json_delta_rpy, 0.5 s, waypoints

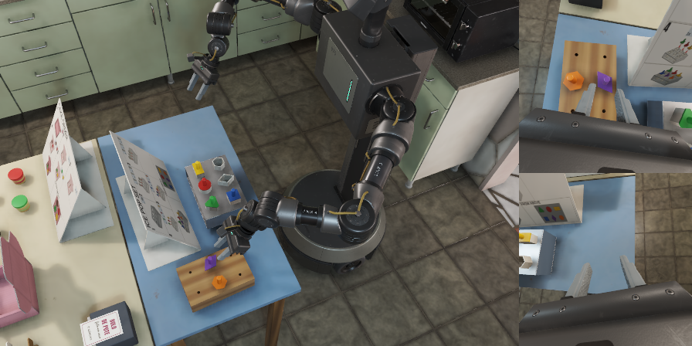R 579 -292 186, 56 17 -81, 28 -96 0, 52. L 686 364 140, 57 -5 -82, -8 -100 0, 35. Camera 819 1013 1501, -21 -53 -82, -94 35 2

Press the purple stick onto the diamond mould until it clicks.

{"right": {"position": {"x": -0.1, "y": -0.2, "z": 0.0}}, "left": {"position": {"x": 9.9, "y": -1.9, "z": -14.1}, "rotation": {"roll": 0.1, "pitch": -0.2, "yaw": 0.0}}}
